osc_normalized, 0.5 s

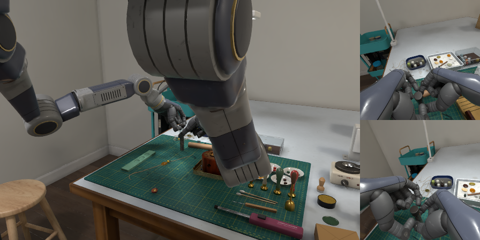R 641 96 73, -11 74 -67, 99 14 -1, 3, tips 14 35 124, 15 61 126, 7 45 63, -10 44 56, -22 42 51. L 642 95 89, 6 -46 -89, -99 -14 0, 18, tips 17 -24 106, 17 -69 108, 7 -45 70, -10 -40 62, -22 -40 56. Camera -166 -333 401, 84 46 -29, 48 -88 0

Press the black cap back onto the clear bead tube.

[0.000, 0.000, 0.000, 0.000, 0.000, 0.000, 1.00, -0.004, -0.065, 0.015, -0.011, 0.053, 0.011, 0.000, -0.004, 0.016, -0.001, -0.006, 0.024, 0.002, -0.007, 0.014, -0.006, 0.062, 0.179, -0.028, -0.004, 0.000, 0.35, -0.011, 0.057, 0.013, -0.006, -0.057, 0.015, 0.000, 0.003, 0.011, 0.000, 0.001, 0.017, -0.004, -0.001, 0.007]
